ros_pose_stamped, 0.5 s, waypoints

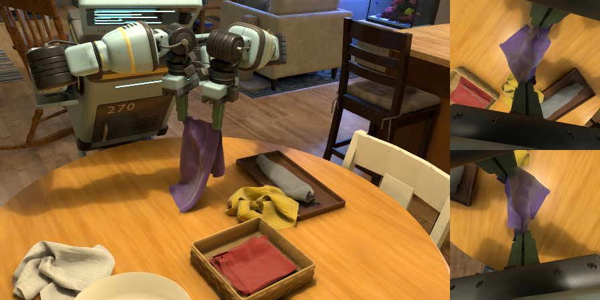R 451 12 233, 5 3 -100, 55 -84 0, 2. L 538 70 235, -4 -4 -100, -54 84 -1, 2. Base. Camera 1450 -469 717, -75 47 -47, 51 86 5
right_pose: {position: {x: 0.4509, y: 0.0121, z: 0.2332}, orientation: {x: -0.958, y: -0.286, z: -0.028, w: 0.009}}
right_gripper: {position: 0.0018}
left_pose: {position: {x: 0.5376, y: 0.0703, z: 0.2345}, orientation: {x: 0.283, y: -0.959, z: 0.011, w: 0.025}}
left_gripper: {position: 0.0018}
base: {forward: 0.0000, left: 0.0000, turn_left: 0.000}

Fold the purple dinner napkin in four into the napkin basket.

right_pose: {position: {x: 0.4909, y: -0.0194, z: 0.2780}, orientation: {x: -0.908, y: -0.419, z: -0.030, w: 0.006}}
right_gripper: {position: 0.0029}
left_pose: {position: {x: 0.5570, y: 0.0612, z: 0.2786}, orientation: {x: 0.414, y: -0.910, z: 0.018, w: 0.020}}
left_gripper: {position: 0.0029}
base: {forward: 0.0000, left: -0.0001, turn_left: 0.000}
